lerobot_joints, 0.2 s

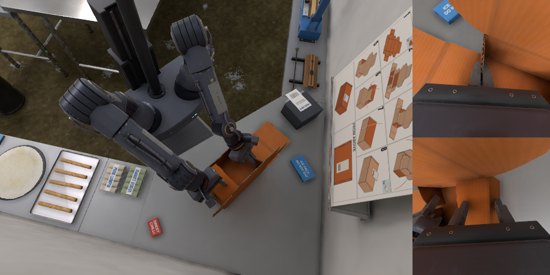R joints -14 26 -9 100 7 33 -2, 537 -118 90, 35 36 -87, 6 -93 -36, 54. L joints -59 50 -42 107 -59 20 100, 544 73 42, 64 22 -74, 32 -95 0, 2. Torso joints 406. Base. Camera 649 -256 948, -32 26 -91, 66 75 -2
{"right_j1.pos": -13.6, "right_j2.pos": 26.4, "right_j3.pos": -8.8, "right_j4.pos": 100.3, "right_j5.pos": 7.2, "right_j6.pos": 32.9, "right_j7.pos": -2.4, "right_grip.pos": 49, "left_j1.pos": -59.0, "left_j2.pos": 50.0, "left_j3.pos": -41.6, "left_j4.pos": 107.1, "left_j5.pos": -58.6, "left_j6.pos": 20.2, "left_j7.pos": 99.7, "left_grip.pos": 2, "t1.pos": 405.8, "forward.pos": 0.0, "left.pos": 0.0, "turn_left.pos": 0.0}

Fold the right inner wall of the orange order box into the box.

{"right_j1.pos": -21.0, "right_j2.pos": 29.2, "right_j3.pos": -14.5, "right_j4.pos": 100.6, "right_j5.pos": 0.5, "right_j6.pos": 31.1, "right_j7.pos": 4.6, "right_grip.pos": 49, "left_j1.pos": -60.6, "left_j2.pos": 52.0, "left_j3.pos": -43.7, "left_j4.pos": 107.4, "left_j5.pos": -59.9, "left_j6.pos": 18.4, "left_j7.pos": 102.6, "left_grip.pos": 0, "t1.pos": 405.3, "forward.pos": 0.1, "left.pos": -0.1, "turn_left.pos": 0.0}
